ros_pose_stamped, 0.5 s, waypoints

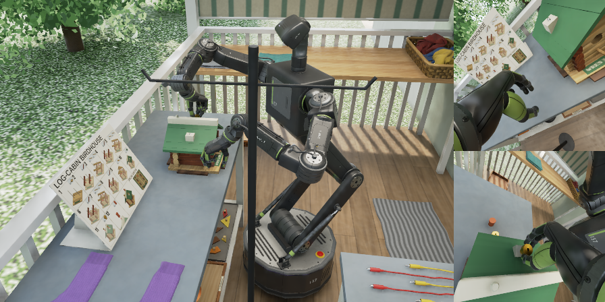R 432 -175 200, 0 0 -100, -83 -56 0, 20, tips 15 29 124, 24 64 125, 6 64 125, -10 40 63, -21 39 57. L 463 133 131, 3 3 -100, -84 54 -1, 37, tips 15 -21 124, 24 -73 125, 7 -73 125, -10 -40 66, -21 -39 60. Base. Camera 881 1273 942, -32 -79 -53, -92 39 -3
right_pose: {position: {x: 0.4315, y: -0.1746, z: 0.2002}, orientation: {x: 0.883, y: -0.469, z: 0.001, w: 0.001}}
right_gripper: {position: 0.0197}
right_thumb: {thumb_x: 0.0153, thumb_y: 0.0291, thumb_z: 0.1243}
right_index: {index_x: 0.0237, index_y: 0.0637, index_z: 0.1251}
right_middle: {middle_x: 0.0058, middle_y: 0.0639, middle_z: 0.1253}
right_ring: {ring_x: -0.0099, ring_y: 0.0401, ring_z: 0.0631}
right_little: {little_x: -0.0211, little_y: 0.0393, little_z: 0.0567}
left_pose: {position: {x: 0.4631, y: 0.1330, z: 0.1306}, orientation: {x: -0.477, y: 0.879, z: 0.006, w: 0.017}}
left_gripper: {position: 0.0371}
left_thumb: {thumb_x: 0.0154, thumb_y: -0.0211, thumb_z: 0.1239}
left_index: {index_x: 0.0238, index_y: -0.0731, index_z: 0.1252}
left_middle: {middle_x: 0.0065, middle_y: -0.0733, middle_z: 0.1250}
left_ring: {ring_x: -0.0102, ring_y: -0.0404, ring_z: 0.0662}
left_little: {little_x: -0.0212, little_y: -0.0388, little_z: 0.0595}
base: {forward: 0.0000, left: 0.0000, turn_left: 0.000}

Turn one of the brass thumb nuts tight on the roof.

right_pose: {position: {x: 0.4311, y: -0.1748, z: 0.2002}, orientation: {x: 0.650, y: -0.760, z: 0.001, w: 0.004}}
right_gripper: {position: 0.0048}
right_thumb: {thumb_x: 0.0164, thumb_y: 0.0426, thumb_z: 0.1205}
right_index: {index_x: 0.0226, index_y: 0.0578, index_z: 0.1237}
right_middle: {middle_x: 0.0055, middle_y: 0.0569, middle_z: 0.1223}
right_ring: {ring_x: -0.0099, ring_y: 0.0406, ring_z: 0.0581}
right_little: {little_x: -0.0209, little_y: 0.0398, little_z: 0.0535}
left_pose: {position: {x: 0.4629, y: 0.1329, z: 0.1308}, orientation: {x: -0.477, y: 0.879, z: 0.005, w: 0.018}}
left_index: {index_x: 0.0238, index_y: -0.0733, index_z: 0.1251}
left_ring: {ring_x: -0.0103, ring_y: -0.0404, ring_z: 0.0654}
left_little: {little_x: -0.0208, little_y: -0.0388, little_z: 0.0596}
base: {forward: 0.0001, left: 0.0001, turn_left: 0.000}
